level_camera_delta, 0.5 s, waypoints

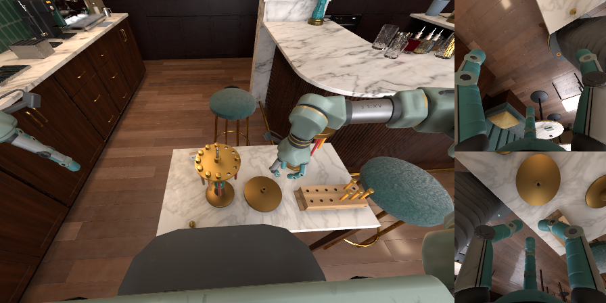R 192 479 315, 0 100 0, 93 0 36, 29, tips 0 -23 146, 20 11 146, -19 11 146. L -416 300 207, 0 100 0, 100 0 6, 142, tips 0 82 147, 71 -41 147, -71 -41 147. Base. Camera 760, 0 76 64, 100 0 0

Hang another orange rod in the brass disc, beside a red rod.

R704575504500486499501t500501500i500500500m500500500 L501500500 B500500500
